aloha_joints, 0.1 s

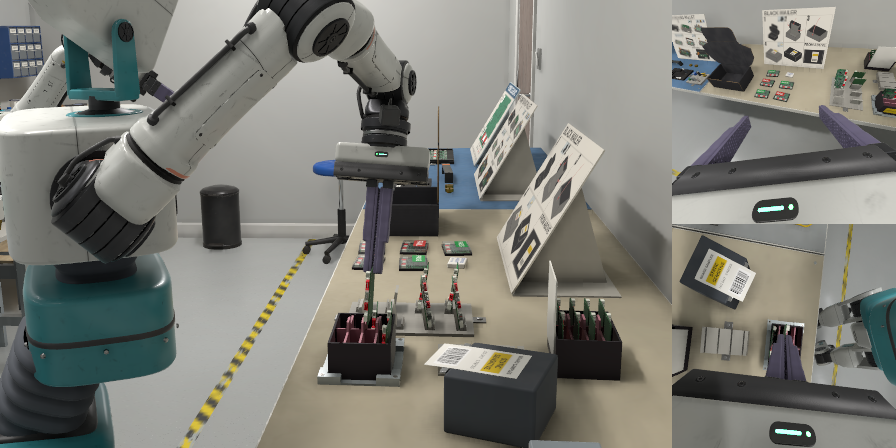R joints 135 12 -131 91 -42 88 170, 406 -136 157, -20 -25 -95, -88 46 7, 1. L joints 111 122 -41 140 -61 90 24, 264 387 316, 79 -5 -61, -6 -100 0, 128. Torso joints 312. Base. Camera 16 -1184 474, 30 93 -22, 95 -31 -2
[1.944, 2.123, -0.717, 2.443, -1.061, 1.578, 0.412, 1.00, 2.362, 0.213, -2.280, 1.588, -0.730, 1.529, 2.962, 0.01, 0.312, 0.000, 0.000, 0.000]

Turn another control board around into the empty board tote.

[1.944, 2.123, -0.716, 2.444, -1.061, 1.579, 0.412, 1.00, 2.344, 0.210, -2.288, 1.603, -0.743, 1.502, 2.970, 0.00, 0.312, 0.000, 0.000, 0.000]
